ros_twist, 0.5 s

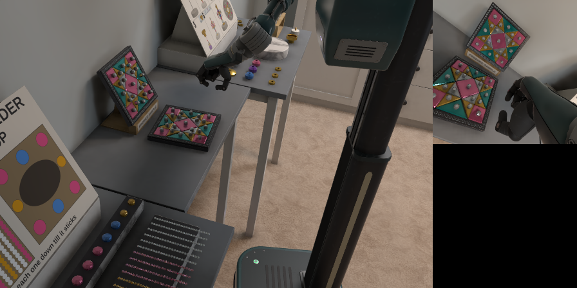R 349 -228 914, 5 -1 -100, 95 -31 5, 11, tips 17 28 107, 18 65 108, 6 43 74, -10 41 65, -22 40 58. Base. Camera 333 1042 1640, -1 -80 -60, -100 -5 8

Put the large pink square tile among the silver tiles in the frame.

twist: {linear: {x: -0.004, y: -0.005, z: 0.000}, angular: {x: -0.01, y: 0.00, z: 0.03}}
gripper: {position: 0.011}
thumb: {thumb_x: 0.000, thumb_y: 0.000, thumb_z: 0.000}
index: {index_x: 0.000, index_y: 0.000, index_z: 0.000}
middle: {middle_x: 0.000, middle_y: 0.000, middle_z: 0.000}
ring: {ring_x: 0.000, ring_y: -0.002, ring_z: 0.002}
little: {little_x: 0.001, little_y: -0.002, little_z: 0.003}
cmd_vel: {linear: {x: 0.000, y: 0.000}, angular: {z: 0.000}}
